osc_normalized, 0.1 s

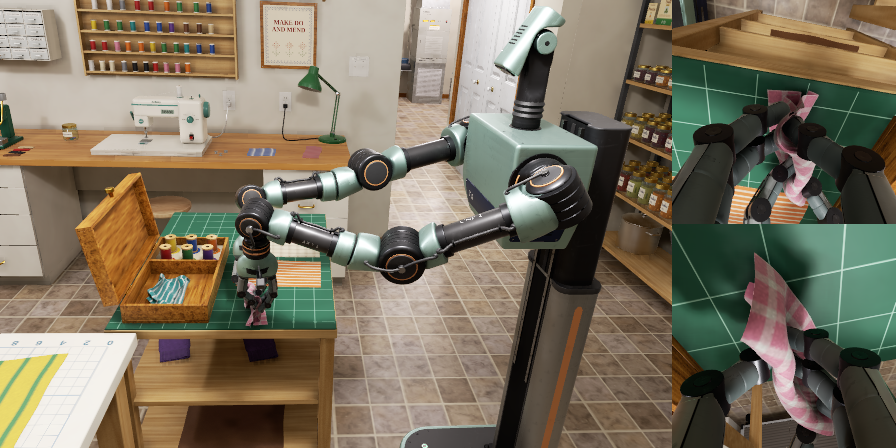R 675 1 900, -2 34 -94, -99 14 7, 0, tips 0 -9 146, 12 5 147, -12 4 148. L 653 77 919, 0 -17 -98, 99 10 -2, 0, tips 0 7 146, 12 -4 148, -12 -4 146. Base. Camera 570 1143 1582, -8 -92 -40, -100 7 3

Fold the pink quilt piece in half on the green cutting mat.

[-0.002, -0.009, 0.019, -0.014, -0.006, 0.001, 1.00, 0.000, 0.000, 0.000, 0.000, 0.000, 0.000, 0.000, 0.000, 0.000, 0.004, -0.008, 0.014, 0.000, 0.000, 0.000, 1.00, 0.000, 0.000, 0.000, 0.000, 0.000, 0.000, 0.000, 0.000, 0.000, 0.000, 0.000, 0.000]
